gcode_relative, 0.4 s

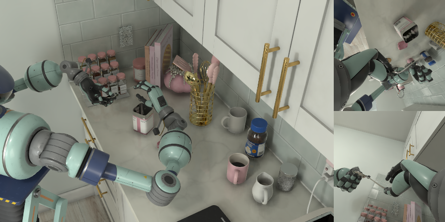R 538 -279 248, 37 91 -17, 19 10 98, 22, tips 15 28 124, 24 65 126, 6 66 125, -10 40 66. L 470 -194 246, -21 -96 15, 10 14 99, 0, tips 15 -39 124, 23 -53 125, 6 -52 125, -10 -43 56. Camera -690 -847 1197, 74 27 -61, 34 -94 0

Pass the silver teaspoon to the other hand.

T1 G91 G1 X3.7 Y7.1 Z-1.0 A2.9 B-0.1 C-1.6 S21.4
T2 G91 G1 X0.0 Y0.0 Z0.0 A0.0 B0.0 C0.0 S0.1
